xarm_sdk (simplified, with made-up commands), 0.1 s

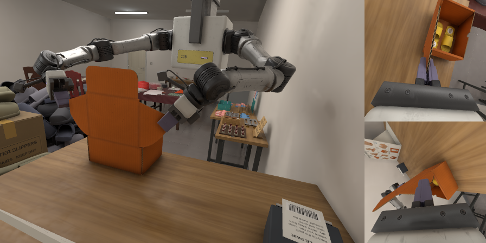R 709 -207 194, 22 71 -67, -29 -61 -74, 0. L 658 154 183, 17 -64 -75, -96 -27 1, 2. Base. Camera 1099 397 351, -88 -38 -30, -42 90 8
right.set_servo_cartesian([709.1, -206.9, 194.4, -131.9, 4.1, -20.9])
right.set_gripper_position(0)
left.set_servo_cartesian([658.4, 154.2, 182.9, 179.3, -41.5, -73.9])
left.set_gripper_position(20)
base.move(0.0, 0.0, 0.0)

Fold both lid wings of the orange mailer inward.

right.set_servo_cartesian([687.9, -202.7, 193.1, -131.9, 4.2, -20.5])
right.set_gripper_position(4)
left.set_servo_cartesian([639.7, 145.3, 181.3, 180.5, -41.3, -61.3])
left.set_gripper_position(1)
